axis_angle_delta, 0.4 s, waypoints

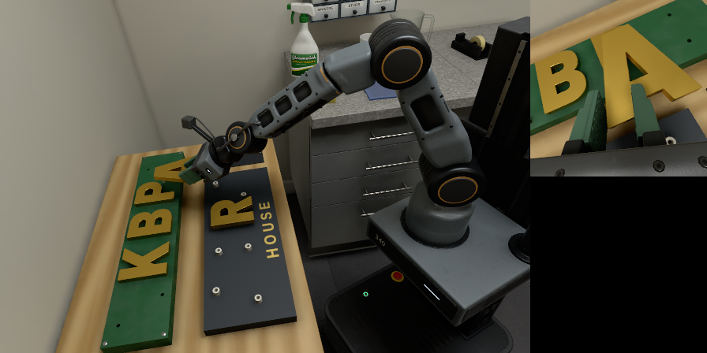R 556 -330 966, 67 -49 -56, -59 -81 0, 27. Base. Camera 654 380 1523, -29 -70 -65, -89 45 -9

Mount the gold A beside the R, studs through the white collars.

position: -2.6 14.7 0.0; rotation: 0.49 -0.85 -0.21 0.4; gripper: 0.0
base: 0.0 0.0 0.0
